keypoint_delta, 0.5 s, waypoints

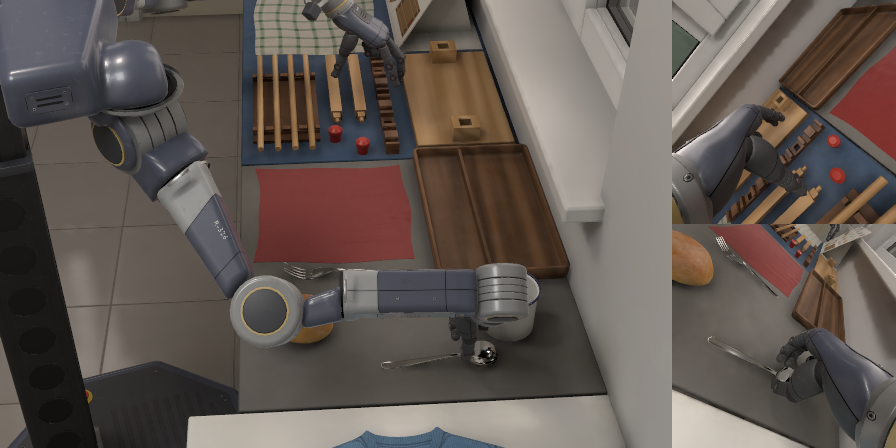R 187 1111 1084, 0 100 0, -6 0 100, 27, tips 15 26 125, 24 68 125, 6 68 125, -10 40 66, -21 39 60. L 55 1020 1702, -1 100 0, -98 -1 20, 96, tips 15 12 123, 24 -105 124, 6 -106 125, -10 -40 67, -21 -39 60. Base. Camera 1155, 0 63 78, 100 0 0

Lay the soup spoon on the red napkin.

R495533502501499505499499495t500501499i500500500m500499500r500500501l500500500 L500500500t500500500i500500500m500500500r500500500l501500500 B500500500
